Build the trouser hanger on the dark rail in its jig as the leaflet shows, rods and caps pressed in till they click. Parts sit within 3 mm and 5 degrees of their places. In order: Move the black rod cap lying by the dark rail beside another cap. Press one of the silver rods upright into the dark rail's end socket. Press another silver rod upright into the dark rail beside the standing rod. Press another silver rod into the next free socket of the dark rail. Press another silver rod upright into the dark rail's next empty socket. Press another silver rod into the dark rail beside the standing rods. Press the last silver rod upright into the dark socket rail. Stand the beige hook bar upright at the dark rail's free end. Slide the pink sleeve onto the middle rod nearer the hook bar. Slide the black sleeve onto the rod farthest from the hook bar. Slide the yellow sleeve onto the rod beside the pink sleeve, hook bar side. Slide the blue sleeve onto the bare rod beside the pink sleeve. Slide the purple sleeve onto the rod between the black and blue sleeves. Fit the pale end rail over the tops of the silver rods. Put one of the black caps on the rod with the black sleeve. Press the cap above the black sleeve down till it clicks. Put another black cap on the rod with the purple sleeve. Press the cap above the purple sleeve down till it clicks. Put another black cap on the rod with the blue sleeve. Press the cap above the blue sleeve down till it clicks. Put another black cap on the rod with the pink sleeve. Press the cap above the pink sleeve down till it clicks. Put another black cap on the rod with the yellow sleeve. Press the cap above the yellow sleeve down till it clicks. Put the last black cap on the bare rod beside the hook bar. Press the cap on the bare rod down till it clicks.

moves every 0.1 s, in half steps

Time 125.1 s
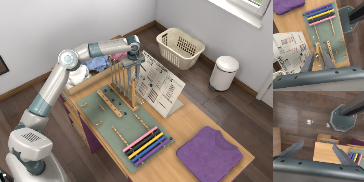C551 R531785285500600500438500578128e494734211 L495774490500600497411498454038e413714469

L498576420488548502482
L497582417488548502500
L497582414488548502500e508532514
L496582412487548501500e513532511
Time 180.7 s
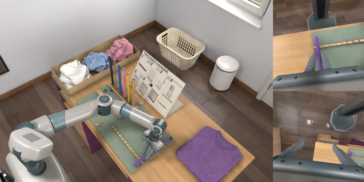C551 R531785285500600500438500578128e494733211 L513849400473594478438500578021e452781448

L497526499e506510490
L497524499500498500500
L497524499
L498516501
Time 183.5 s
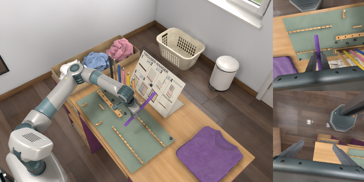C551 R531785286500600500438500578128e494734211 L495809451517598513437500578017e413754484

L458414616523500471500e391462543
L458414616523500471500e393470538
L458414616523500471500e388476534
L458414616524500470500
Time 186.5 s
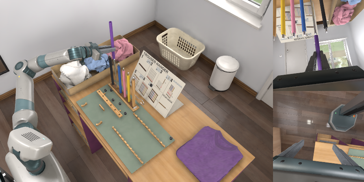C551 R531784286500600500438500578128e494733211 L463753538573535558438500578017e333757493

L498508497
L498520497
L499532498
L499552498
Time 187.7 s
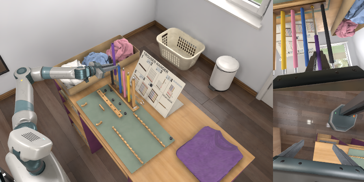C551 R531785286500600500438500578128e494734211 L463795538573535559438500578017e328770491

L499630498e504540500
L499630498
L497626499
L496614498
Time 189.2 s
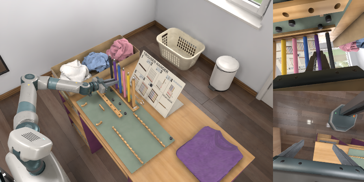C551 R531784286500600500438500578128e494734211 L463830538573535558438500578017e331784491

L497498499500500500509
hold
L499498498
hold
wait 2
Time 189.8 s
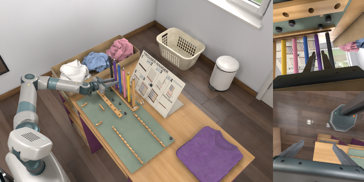C551 R531784286500600500438500578128e494734211 L463830538573535558438500578026e331784491

L480496486
L463494471500502500514
L446494453501506506500
L441494441502514512500
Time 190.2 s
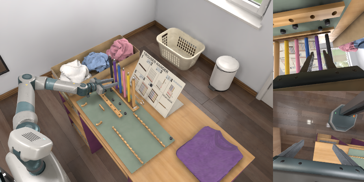C551 R531784286500600500438500578128e494734211 L458830534574536558438500579040e327783490

L456500447503522521500
L478506457502530529500
L495510466503534533500
L502510471504536535500
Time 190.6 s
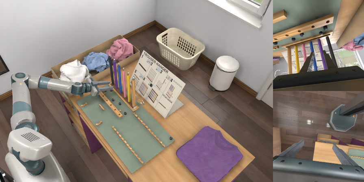C551 R531784286500600500438500578128e494734211 L453831526575546547452490587040e320777488

L500512472504536535500
L499512470504536535500e512464509
L497512470504536535500
L498510471504536535500
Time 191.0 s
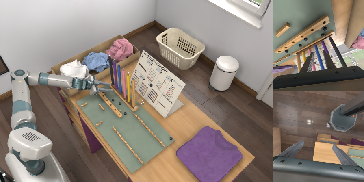C551 R531784286500600500438500578128e494734211 L453833522573560533473480594040e322772489

L498512471504538535500
L498512471504538535500
L495512471504538535500
L495510471505536536500
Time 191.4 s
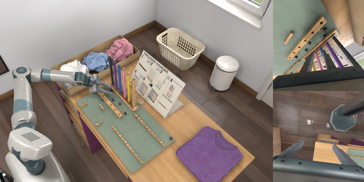C551 R531784286500600500438500578128e494734211 L453835518565573520498476597040e327768491

L495510471505536536500
L494510473505536536500
L494510473504536535500
L492510474504536535500
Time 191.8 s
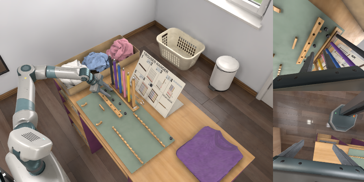C551 R531784286500600500438500578128e494734211 L452837513551585509524475594040e334766493

L492508474504536535500
L491510475504536535500e567476513
L492508477505536536500e569476512
L492508477506534535500
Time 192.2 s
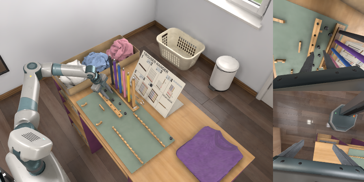C551 R531785286500600500438500578128e494734211 L451839509534594502547481586040e344762496

L492506477506534535500
L490508478504534535500
L490508478504536535500
L491512480504534535500
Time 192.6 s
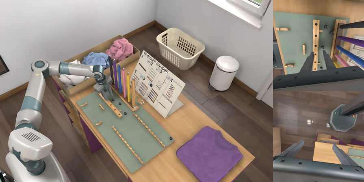C551 R531784286500600500438500578128e494734211 L450841506515599499567490574040e356760497

L491524484505530529500
L493536488503522521500
L493532492502514512500
hold
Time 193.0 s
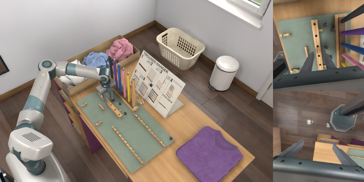C551 R531785286500600500438500578128e494734211 L449846503500600500578500563040e365760497

hold
L499500498500500500500
hold
hold
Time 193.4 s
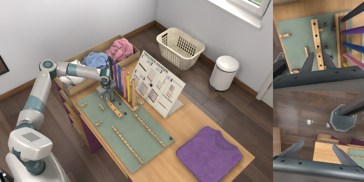C551 R531784286500600500438500578128e494734211 L449846503500600500578500562040e366760497

hold
hold
L498510501
L498520501
L498532501e512510500
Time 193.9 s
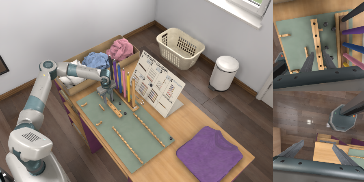C551 R531784286500600500438500578128e494734211 L449848503500600500578500563040e366761497

L498534501
L498534501
L498530501
L497520499
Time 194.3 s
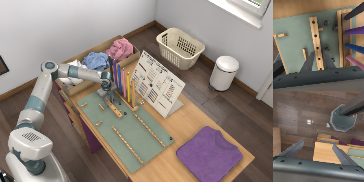C551 R531785286500600500438500578128e494734211 L449854503500600500578500563040e367763497

hold
hold
hold
L498498501500500500460
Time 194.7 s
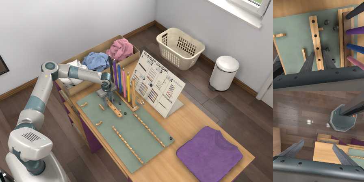C551 R531784286500600500438500578128e494734211 L449855503500600500578500563040e367764497

hold
hold
hold
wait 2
L495472496
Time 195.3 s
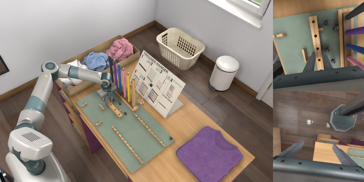C551 R531785286500600500438500578128e494734211 L449855504499600500578500563027e367764497

L492440493
L489402493
L488380491e482446496
L491366492
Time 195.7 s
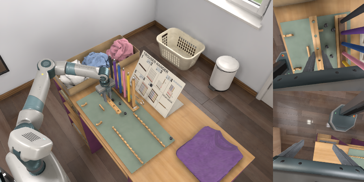C551 R531784286500600500438500578128e494734211 L448842503500600500578500562027e364758497

L492362493
L495360496
L496360498e504440491
L499358498
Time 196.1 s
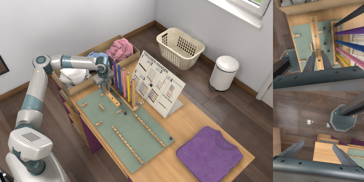C551 R531784286500600500438500578128e494734211 L447819502500600500578500563027e362749496

L499358498
L498358497
L499360498e519440485
L502360499e524436482
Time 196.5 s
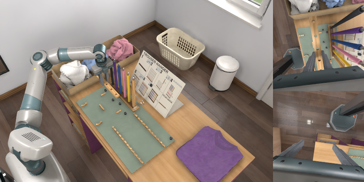C551 R531784286500600500438500578128e494734211 L447793502500600500578500563027e363739494

L506362503e532436480
L523370517e554440478
L545384534e577444474
L570416555e606456472
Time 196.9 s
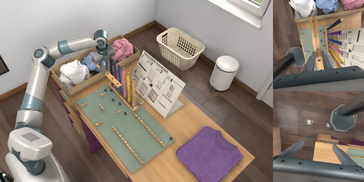C551 R531784286500600500438500578128e494734211 L452771505500600499578501562027e370729490

L588446570e625470468
L596478576503500501500e639488465
L596498576e646500461
L577524562e620516469
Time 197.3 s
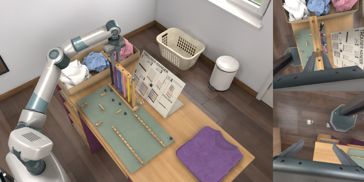C551 R531785286500600500438500578128e494734211 L468767518499600499578502562027e392725485

L553544546e581526481
L526544526
L509528516
hold
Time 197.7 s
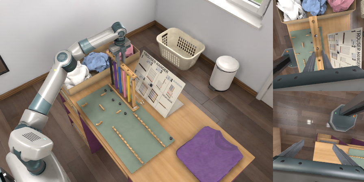C551 R531785286500600500437500578128e494734211 L474773522499600500578501562027e402728483

hold
hold
hold
hold
hold
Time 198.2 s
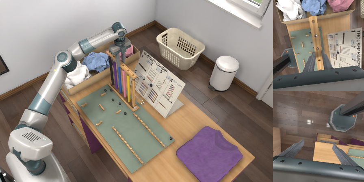C551 R531785286500600500438500578128e494734211 L474774522499600500578501562027e402729483

hold
hold
hold
L495500498
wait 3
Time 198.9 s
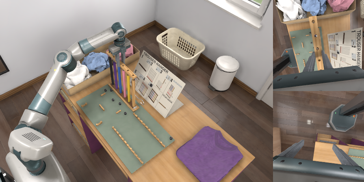C551 R531785286500600500438500578128e494734211 L474774522499600500578501562027e401729483

L497502499
L496506498
L496512498
L496518498
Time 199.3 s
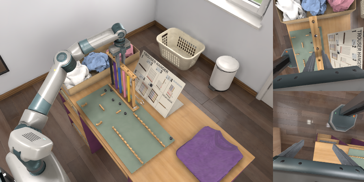C551 R531785286500600500438500578128e494734211 L474775522499600500578500562027e401729483

L497522499
L497526499
L497524499
L496520500
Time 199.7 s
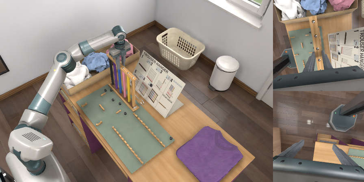C551 R531785286500600500438500578128e494734211 L474780522499600500578501562027e400731485

L497514499
L497508499
hold
hold
L496500500
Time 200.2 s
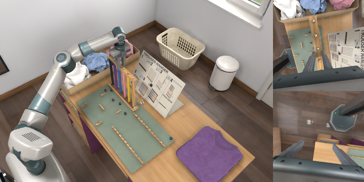C551 R531785286500600500438500578128e494734211 L474781522499600500578500562027e399732485

hold
hold
L496500500500500500511
hold
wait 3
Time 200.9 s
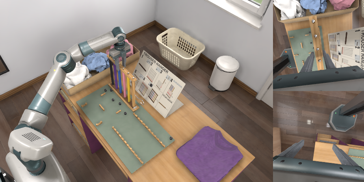C551 R531785286500600500438500578128e494734211 L473781522499600500578501562038e399733485

hold
L497498499
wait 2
L497478499
L496454500
L493422499499494498500
L485408497501488497500e514454476
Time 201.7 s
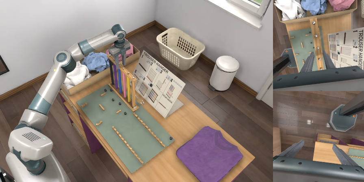C551 R531785286500600500438500578128e494734211 L473775522499600500578501563038e400730484

L469426497499476494500
L454462496500464491500
L443492498499456489500
L442504499498454488490
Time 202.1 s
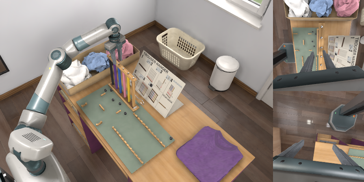C551 R531785285500600500438500578128e494734211 L468766521504600500565497576038e392726485

L442508499498452488500
L444512499498452488500e410512524
L447520500498452488500e412514520
L450530501498452488500
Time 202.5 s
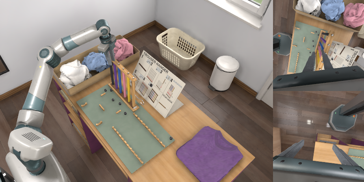C551 R531784286500600500438500578128e494734211 L460768522510599501545494589028e376727489

L452542504498454488500
L456552507498454488500
L459566512498454488500
L462578515498452488500
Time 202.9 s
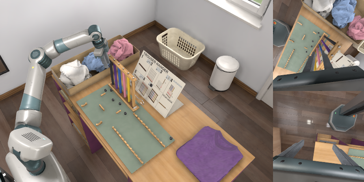C551 R531784286500600500438500578128e494734211 L452776522516599504518493598028e362733492

L466590517498452488500
L470602520499452489500e443548509
L473616522498454488500e449550508
L477626524498454488500e456552507
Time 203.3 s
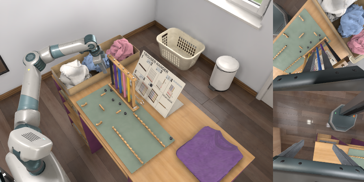C551 R531784286500600500438500578128e494734211 L447791526521597509490493599028e352742494

L481632527498456488500e463558507
L482636529499456489500e472558507
L484636528499458489500e478554506
L484638528499458489500e484550504
